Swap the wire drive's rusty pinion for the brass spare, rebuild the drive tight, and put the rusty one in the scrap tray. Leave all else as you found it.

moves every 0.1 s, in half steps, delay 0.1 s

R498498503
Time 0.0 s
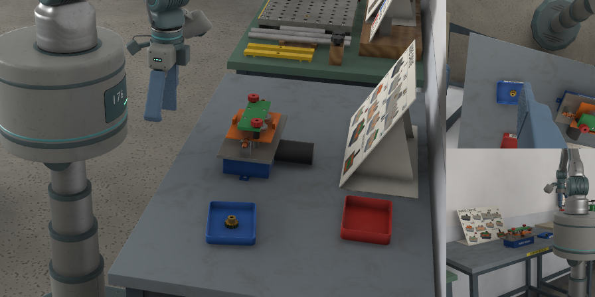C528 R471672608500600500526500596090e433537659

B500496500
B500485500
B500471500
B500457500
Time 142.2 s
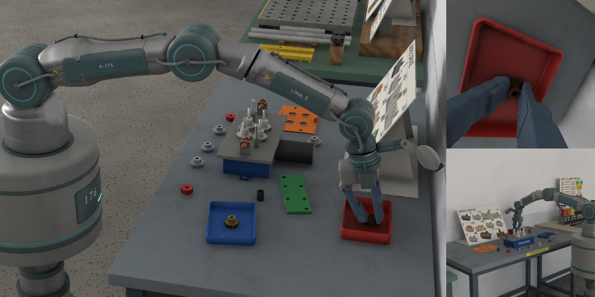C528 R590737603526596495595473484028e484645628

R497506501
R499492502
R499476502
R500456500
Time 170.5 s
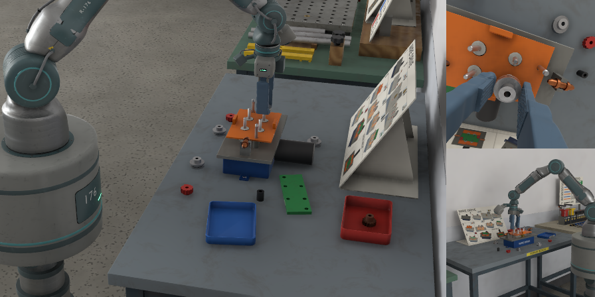C528 R530711696502600507522493597037e453594670

R497508498
R497508498
R496508499
R496508499
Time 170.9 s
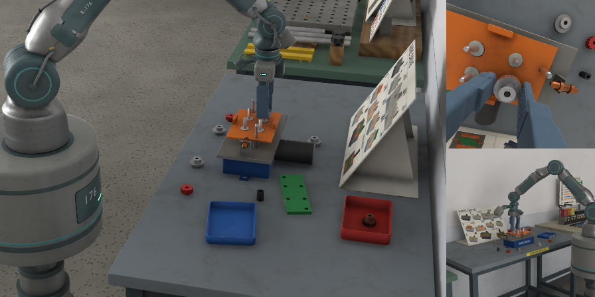C528 R530713696502600507522493597037e454594670

R496508499
R496508499
R496510499
R496510499
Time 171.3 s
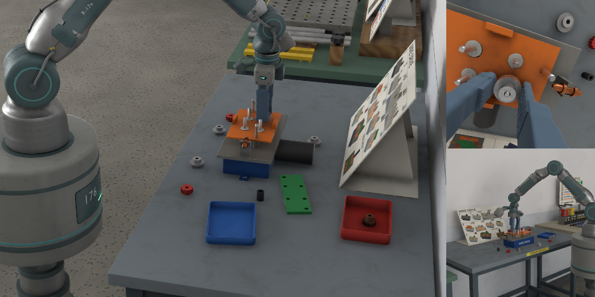C528 R530715696502600507522493597037e455595670

R496508499
hold
R497496498
hold
hold
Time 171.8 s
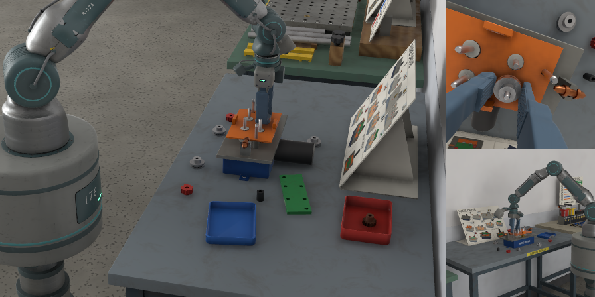C528 R530716696502600507522493597037e455596670

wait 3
R496496499500500500511
hold
hold
R498498499
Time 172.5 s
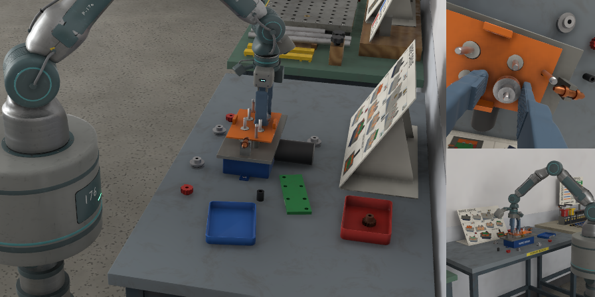C528 R530716696502600507522493597048e455595671

R500488500
R501468503
R512450508501498498500
R537448517500492500500
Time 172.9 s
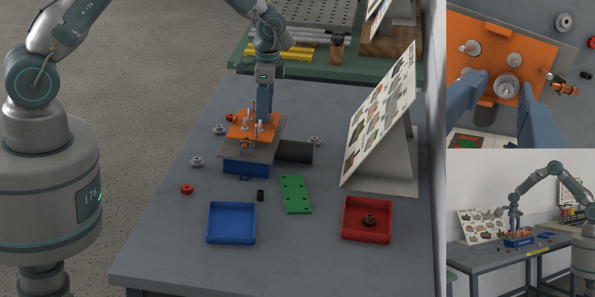C528 R532710697502600507521492598048e453594670

R566468524500486500500
R585508531500482500500
R591542533502480501497
R589560532502480501500
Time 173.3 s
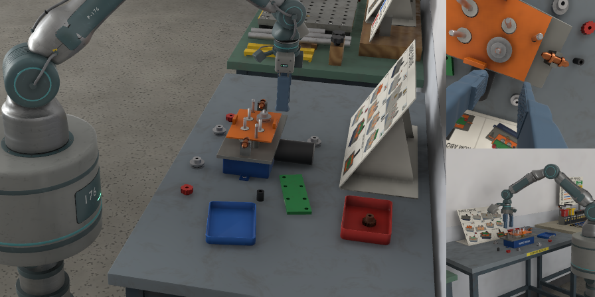C528 R550713704500600507508493599048e464606674

R583566530501482498500
R572572525501484498500
R555572522501488498500
R537560512502492497500
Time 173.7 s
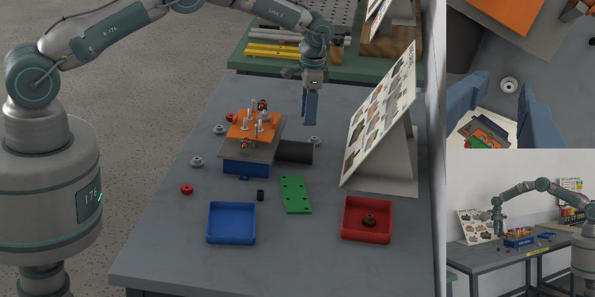C528 R563726709498600507498493600045e477629678

R519538508502494497500
R506514502
R500502500
hold
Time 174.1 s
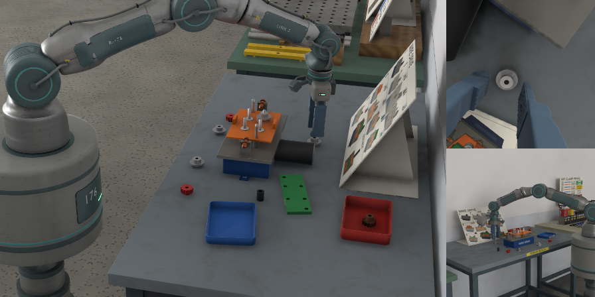C528 R566731710499600508496492600045e480635679

hold
R497516498
R497536498498502499500
R497548498
R497540498
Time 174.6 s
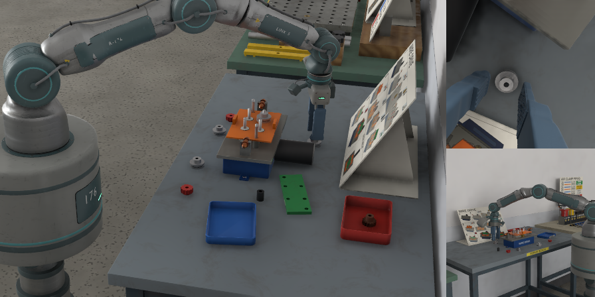C528 R566736710500600508497492600045e481638680

R496524495
R497506493
R497498493
R498496496
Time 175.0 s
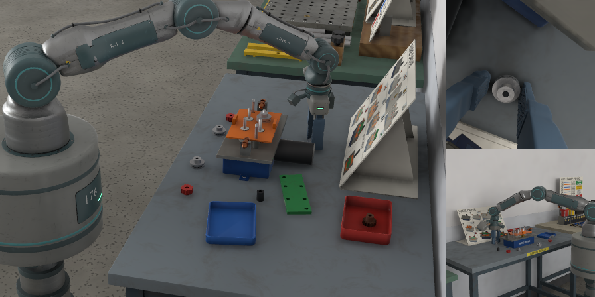C528 R566741709500600507496493600045e481640679

hold
R497496498500500500460
R497496498500500500460
R497496498500500500460
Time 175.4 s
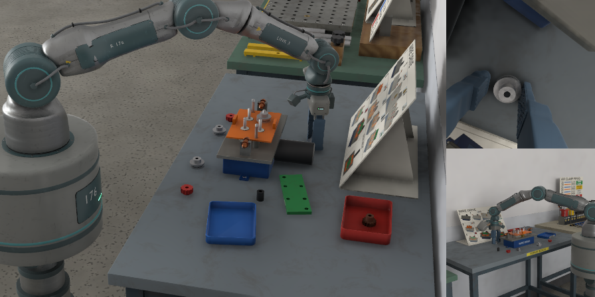C528 R566741709500600507496493600039e481640679

hold
R496498499501500498490
R497498501501500498490
R497494501500500500490
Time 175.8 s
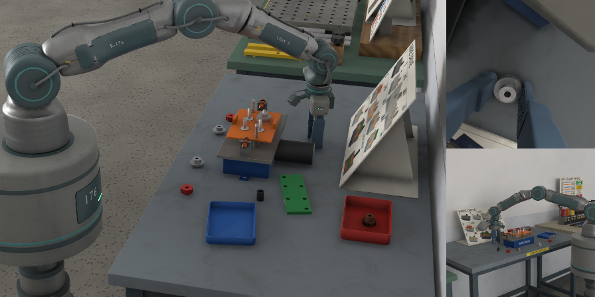C528 R566741709500600508496492600036e481639679

R498480499
R498462499
R497450498
R497454498
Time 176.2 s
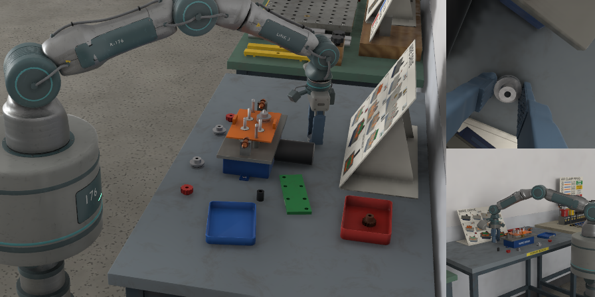C528 R566735709500600508496492600036e480636679

R497472498
hold
hold
R488480492500496500500
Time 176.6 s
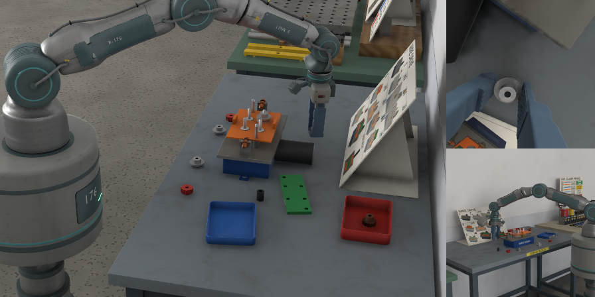C528 R566732709500600508496492600036e480635679

R478462486500492500500
R463438476500488500500
R450430467500484500500
R435428458500478500500
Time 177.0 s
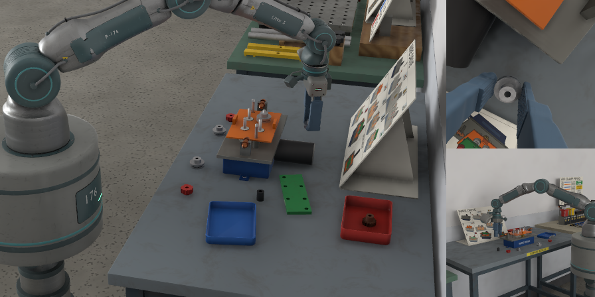C528 R559722705500600508488492599036e474622676

R425438451499474502500
R419442448499474502500
R418446447499474502500
R416450446499472502500
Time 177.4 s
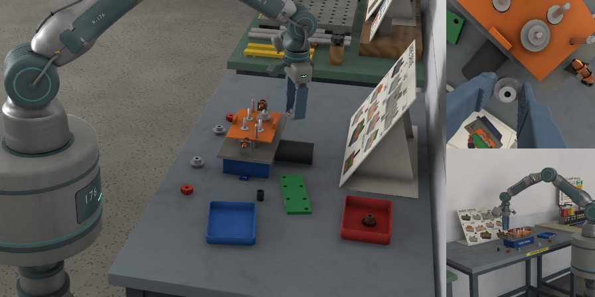C528 R542710693499600508467493594036e462602670

R414458444498470503500
R414470444498470503500
R421486449499474502500
R443506463499482502500
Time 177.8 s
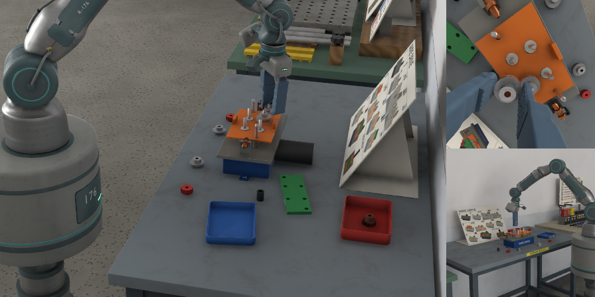C528 R527705684498600507451493587036e450590664

R466518478499490502500
R487516491
R495506497499498502500
hold
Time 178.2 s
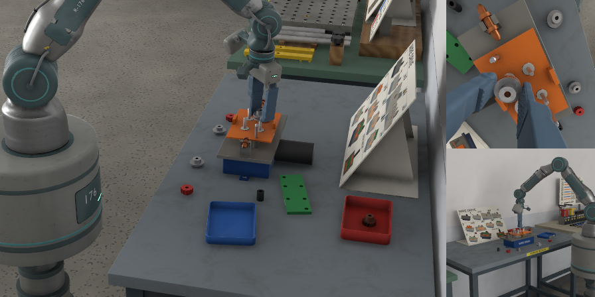C528 R523708681496600506447493584036e449589663

hold
hold
R497498498
R498500496
R498504496
